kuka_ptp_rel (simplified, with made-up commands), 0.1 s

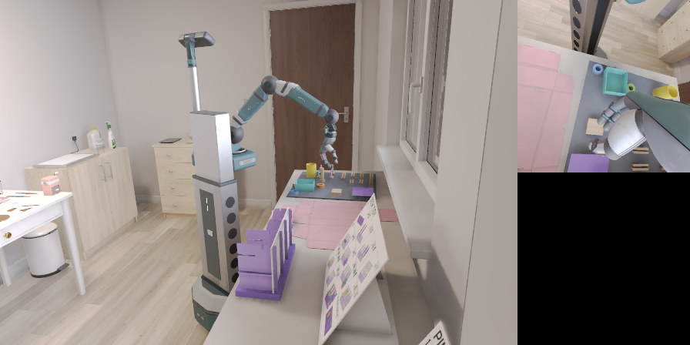R joints 60 35 89 58 -150, 306 -496 186, -2 -58 -82, 0 82 -58, 28, tips 15 25 124, 21 68 125, 4 68 126. Torso joints 649. Base. Camera -1152 -1586 669, 63 72 -28, 74 -67 -5

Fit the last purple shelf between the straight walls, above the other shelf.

PTP_REL {A1 -0.29, A2 2.24, A3 -2.11, A4 -0.07, A5 0.30}
GRIP(27.8)
